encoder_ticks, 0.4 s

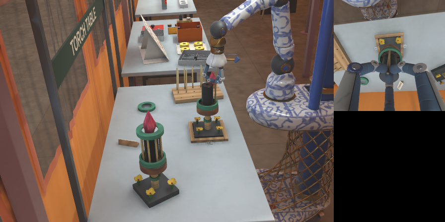R joints -1 3 22 111 -4 65 -29, 406 132 275, 4 -3 -100, 58 81 0, 6, tips 0 -13 132, 8 4 132, -9 5 132. Torso joints 529. Base. Camera 618 1648 985, 1 -87 -49, -100 2 -6
2033,2084,2299,3311,2001,2784,1714,6,0,-13,132,8,4,132,-9,5,132,529,0,0,2048

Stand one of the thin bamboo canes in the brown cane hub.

2036,2074,2297,3295,2006,2808,1706,34,0,-28,133,23,13,133,-23,14,133,529,0,0,2048
